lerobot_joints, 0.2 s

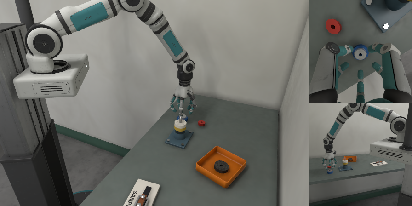R joints -16 61 83 0 36 -122, 637 161 915, 0 0 -100, -74 67 0, 69, tips 0 -43 146, 41 -13 146, 25 35 146, -25 34 147, -40 -13 146. Torso joints 871. Base. Camera 373 -847 1501, 9 88 -47, 99 -11 -1
{"j1.pos": -15.5, "j2.pos": 61.4, "j3.pos": 82.8, "j4.pos": 0.0, "j5.pos": 35.7, "j6.pos": -122.4, "grip.pos": 44, "thumb_x.pos": 0.0, "thumb_y.pos": -42.9, "thumb_z.pos": 146.2, "index_x.pos": 40.8, "index_y.pos": -13.5, "index_z.pos": 146.1, "middle_x.pos": 24.6, "middle_y.pos": 34.7, "middle_z.pos": 146.3, "ring_x.pos": -24.8, "ring_y.pos": 34.2, "ring_z.pos": 146.6, "little_x.pos": -40.3, "little_y.pos": -13.2, "little_z.pos": 146.5, "t1.pos": 871.0, "forward.pos": 0.0, "left.pos": 0.0, "turn_left.pos": 0.0}

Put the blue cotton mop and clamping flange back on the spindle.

{"j1.pos": -15.5, "j2.pos": 63.3, "j3.pos": 81.7, "j4.pos": 0.1, "j5.pos": 34.9, "j6.pos": -122.4, "grip.pos": 44, "thumb_x.pos": 0.0, "thumb_y.pos": -43.0, "thumb_z.pos": 146.2, "index_x.pos": 40.9, "index_y.pos": -13.6, "index_z.pos": 146.1, "middle_x.pos": 24.6, "middle_y.pos": 34.9, "middle_z.pos": 146.3, "ring_x.pos": -24.9, "ring_y.pos": 34.2, "ring_z.pos": 146.5, "little_x.pos": -40.4, "little_y.pos": -13.6, "little_z.pos": 146.4, "t1.pos": 870.9, "forward.pos": 0.0, "left.pos": 0.0, "turn_left.pos": 0.0}
